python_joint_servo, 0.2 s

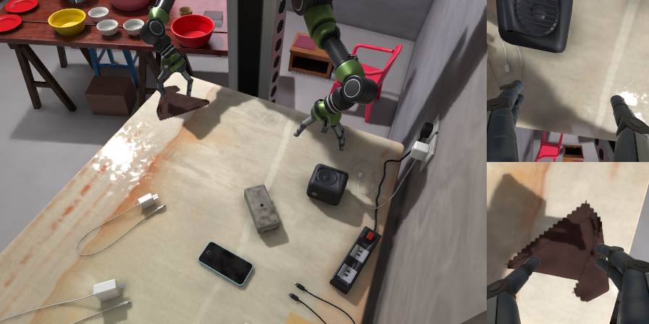R joints -13 -6 78 46 -71 54, 420 -53 836, 30 15 -94, 44 -90 0, 83, tips 0 -51 145, 12 49 147, -12 49 147. L joints 51 22 56 31 -104 52, 413 542 900, 0 0 -100, 21 -98 0, 126, tips 0 75 145, 12 -74 147, -12 -74 147. Torso joints 823. Base. Camera 1210 720 1752, -54 -31 -78, -51 86 1
right.servo_j([-0.228, -0.111, 1.370, 0.811, -1.242, 0.943])
right.gripper.move(0.083)
right.move_thumb(0.000, -0.051, 0.145)
right.move_index(0.012, 0.049, 0.147)
right.move_middle(-0.012, 0.049, 0.147)
left.servo_j([0.889, 0.381, 0.986, 0.541, -1.812, 0.901])
left.gripper.move(0.126)
left.move_thumb(0.000, 0.075, 0.145)
left.move_index(0.012, -0.074, 0.147)
left.move_middle(-0.012, -0.074, 0.147)
torso.move(0.823)
base.move(0.000, 0.000, 0.000)

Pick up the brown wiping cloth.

right.servo_j([-0.225, -0.077, 1.245, 0.835, -1.182, 0.869])
right.gripper.move(0.084)
right.move_thumb(0.000, -0.051, 0.146)
right.move_index(0.012, 0.050, 0.147)
right.move_middle(-0.012, 0.050, 0.147)
